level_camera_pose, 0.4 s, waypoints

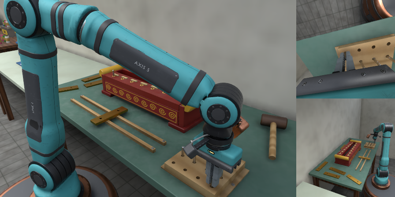R 156 467 460, 0 100 0, -69 0 72, 7. Camera 1280, -1 43 90, 100 3 0
R539617365500600500431500572007

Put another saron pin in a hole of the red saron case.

R538597368500600500431500572000
